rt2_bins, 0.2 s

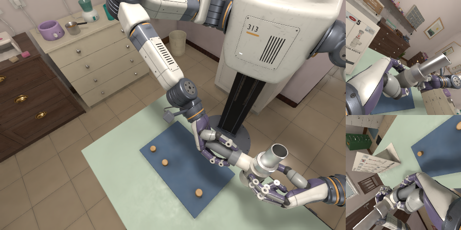R 501 75 1074, 1 100 3, 39 2 -92, 40, tips 14 18 124, 25 72 125, 7 75 125, -10 44 56, -22 41 51. L 502 157 1078, -17 -97 -18, -98 15 12, 44, tips 9 -16 124, 24 -74 125, 7 -76 125, -10 -42 56, -22 -41 51. Base. Camera 720 55 1529, -44 -35 -83, -57 82 -4

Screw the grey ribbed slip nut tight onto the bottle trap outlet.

0 128 128 127 127 143 129 189 128 128 128 128 128 128 128 128 128 128 128 128 128 128 128 128 128 128 128 128 128 178 128 128 128 128 128 128 128 128 128 128 128 128 128 128 128 128 128 128
